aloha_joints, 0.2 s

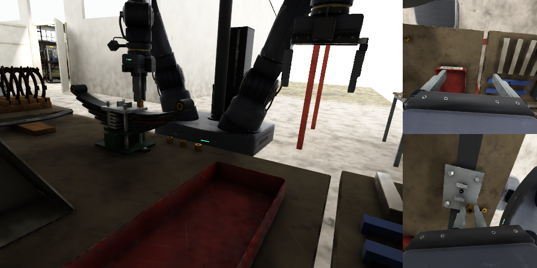R joints -29 24 4 103 -20 66 -65, 391 -51 154, 0 0 -100, -95 -31 0, 18. L joints 11 4 -10 88 -18 81 -19, 376 423 234, 0 0 -100, 0 100 0, 110. Torso joints 443. Base. Camera 914 484 258, -82 -49 -28, -53 85 5
[0.194, 0.075, -0.175, 1.540, -0.317, 1.406, -0.335, 1.00, -0.502, 0.423, 0.068, 1.793, -0.356, 1.148, -1.131, 0.17, 0.443, 0.000, 0.000, 0.000]

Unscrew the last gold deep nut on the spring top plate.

[0.194, 0.075, -0.175, 1.540, -0.317, 1.407, -0.335, 1.00, -0.419, 0.429, 0.177, 1.793, -0.402, 1.161, -1.622, 0.11, 0.443, 0.000, 0.000, 0.000]
